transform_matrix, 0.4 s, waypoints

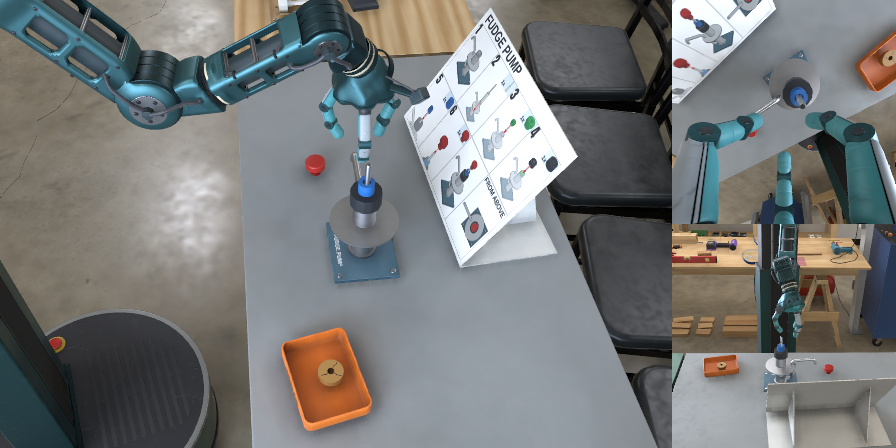R 585 -151 1057, 1 0 -100, -98 -21 -1, 58, tips 0 -37 152, 32 19 153, -32 19 153. Base. Camera 231 -889 1817, 25 59 -77, 93 -37 2
matrix: 0.210 -0.978 0.006 0.585 -0.978 -0.210 -0.003 -0.151 0.004 -0.006 -1.000 1.057; gripper: 0.058; thumb: 0.000 -0.037 0.152; index: 0.032 0.019 0.153; middle: -0.032 0.019 0.153
base: 0.000 0.000 0.000

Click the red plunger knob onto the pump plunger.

matrix: 0.413 -0.911 0.006 0.584 -0.911 -0.413 -0.004 -0.021 0.006 -0.004 -1.000 0.951
